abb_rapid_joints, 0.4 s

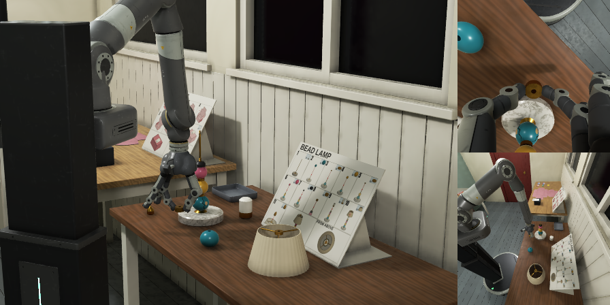R joints 3 56 -1 116 5 10 -104, 497 -30 93, 0 0 -100, -2 100 0, 24, tips 0 -25 176, 30 103 174, 0 23 178, -30 95 176. Torso joints 904. Base. Camera -1378 -1000 749, 90 38 -23, 39 -92 0
MoveAbsJ [2.8,56.1,-1.2,115.6,4.8,9.9,-104.3], vmax, fine, tool0;
g_MoveTo 24.5;
Set_thumb [0.0,-25.2,175.7];
Set_index [30.3,102.6,173.6];
Set_middle [0.0,22.6,177.9];
Set_ring [-30.3,94.6,175.8];
Set_torso [904.4];
Set_base [0.0,0.0,0.0];

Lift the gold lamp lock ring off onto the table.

MoveAbsJ [3.5,64.3,-0.5,111.7,8.6,4.6,-98.5], vmax, fine, tool0;
g_MoveTo 9.7;
Set_thumb [0.0,-15.2,172.9];
Set_index [30.3,107.7,169.5];
Set_middle [0.0,8.6,172.9];
Set_ring [-30.3,94.3,176.0];
